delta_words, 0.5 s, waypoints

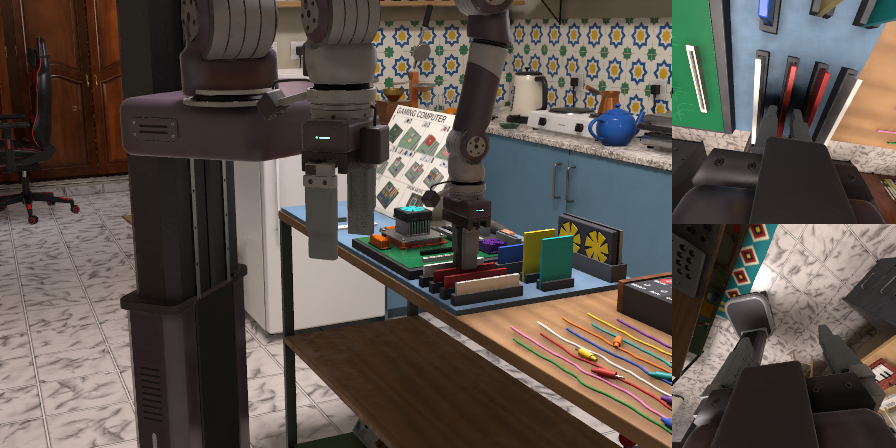R 4 216 841, 0 100 0, -38 0 -92, 94. L 239 445 1525, 0 100 0, 39 0 -92, 21. Base. Camera 512, 0 24 97, 100 1 0

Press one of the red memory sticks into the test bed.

R right 0 tipaway 0 L down 13 tipaway 0 B500500500
